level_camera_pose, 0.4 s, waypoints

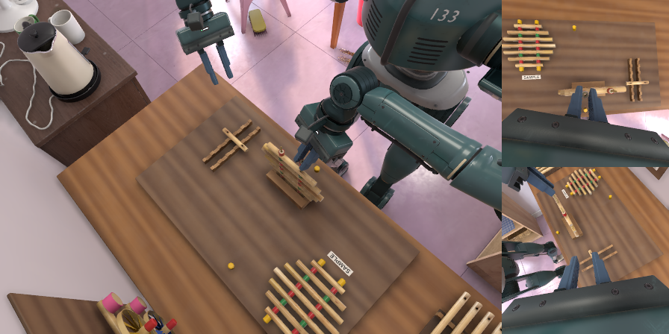R -130 607 503, 24 82 -52, -91 -1 -42, 25. L 42 667 310, -39 90 -20, -47 0 88, 13. Base. Camera 1721, -9 91 41, 99 10 0
R468652376524582448409499458025 L511667328461590480453500588013 B500500500

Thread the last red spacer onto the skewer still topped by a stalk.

L510668327461590479453500588000
